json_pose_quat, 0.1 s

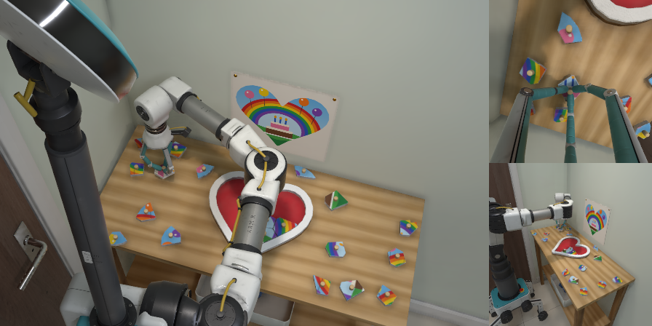R 601 93 41, 1 0 -100, -97 25 -1, 8, tips 0 -12 198, 9 5 198, -8 5 198. Base. Camera -310 -299 1472, 56 9 -82, 19 -98 2
{"arm": {"position": [0.601, 0.093, 0.041], "rotation": [0.003, -0.612, 0.791, -0.001], "gripper": 0.008, "thumb": [0.000, -0.012, 0.198], "index": [0.009, 0.005, 0.198], "middle": [-0.008, 0.005, 0.198]}, "base": [0.000, 0.000, 0.000]}

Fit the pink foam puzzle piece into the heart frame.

{"arm": {"position": [0.590, 0.068, 0.067], "rotation": [0.003, -0.652, 0.758, -0.001], "gripper": 0.000, "thumb": [0.000, -0.007, 0.197], "index": [0.003, 0.002, 0.196], "middle": [-0.003, 0.002, 0.196]}}
